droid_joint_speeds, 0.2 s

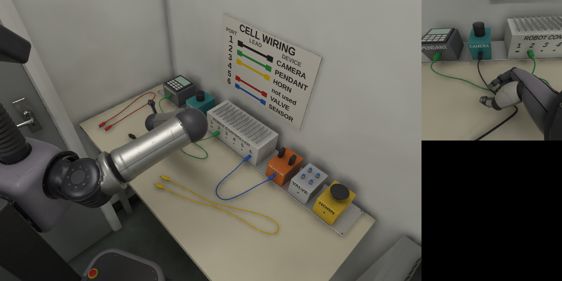R joints 110 43 42 112 37 44 -8, 550 -102 78, 38 61 -70, 59 -74 -32, 11, tips 12 23 105, 13 57 105, 5 37 62, -8 33 55. Torso joints 769. Base. Camera -207 -567 905, 65 23 -72, 33 -94 -1

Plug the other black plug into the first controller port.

[-0.43, -0.44, 0.27, 0.03, -0.72, -0.01, -1.06, 0.86, 0.000, 0.000, 0.000, 0.000, 0.000, 0.000, 0.000, 0.000, 0.000, 0.000, 0.000, 0.000, 0.001, 0.000, 0.000, 0.00]
